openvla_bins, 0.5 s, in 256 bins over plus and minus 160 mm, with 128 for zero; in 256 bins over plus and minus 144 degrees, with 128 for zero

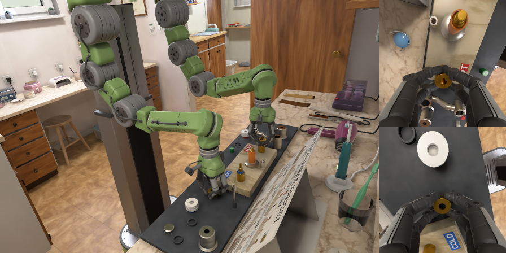R 76 218 838, 10 89 43, -57 -30 76, 7, tips 19 -12 145, 18 11 145, -18 12 145, -18 -14 145. L 282 57 978, 11 90 43, -91 -8 40, 0, tips 20 5 144, 18 -8 144, -18 -13 145, -18 15 146. Base. Camera 593, -10 -90 -43

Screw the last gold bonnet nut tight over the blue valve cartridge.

129 100 116 127 121 125 0 128 128 128 128 128 128 128 128 128 128 128 128 128 128 128 128 128 128 0 128 128 128 128 128 128 128 128 128 128 128 128 128 128 128
